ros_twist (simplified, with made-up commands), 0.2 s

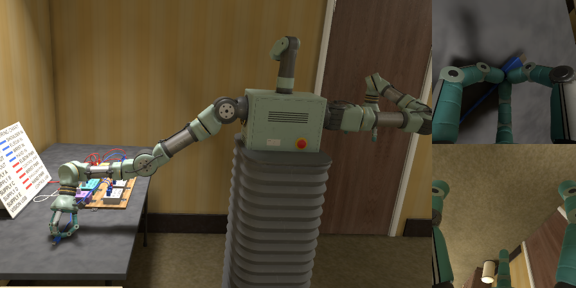R 232 -473 367, 0 0 -100, 100 0 0, 142, tips 0 -82 147, 71 41 147, -71 41 147. L -121 802 18, -54 6 -84, -84 8 54, 5, tips 0 13 131, 9 -4 133, -8 -3 133. Base. Camera -1266 388 719, 96 -11 -27, -9 -99 7

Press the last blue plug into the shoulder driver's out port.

right_twist: {linear: {x: 0.000, y: 0.000, z: 0.000}, angular: {x: 0.00, y: 0.00, z: 0.00}}
right_gripper: {position: 0.142}
right_thumb: {thumb_x: 0.000, thumb_y: 0.000, thumb_z: 0.000}
right_index: {index_x: 0.000, index_y: 0.000, index_z: 0.000}
right_middle: {middle_x: 0.000, middle_y: 0.000, middle_z: 0.000}
left_twist: {linear: {x: 0.003, y: -0.001, z: 0.110}, angular: {x: 0.00, y: 0.00, z: 0.00}}
left_gripper: {position: 0.000}
left_thumb: {thumb_x: 0.000, thumb_y: 0.000, thumb_z: 0.000}
left_index: {index_x: 0.000, index_y: 0.000, index_z: 0.000}
left_middle: {middle_x: 0.000, middle_y: 0.000, middle_z: 0.000}
cmd_vel: {linear: {x: 0.000, y: 0.000}, angular: {z: 0.00}}
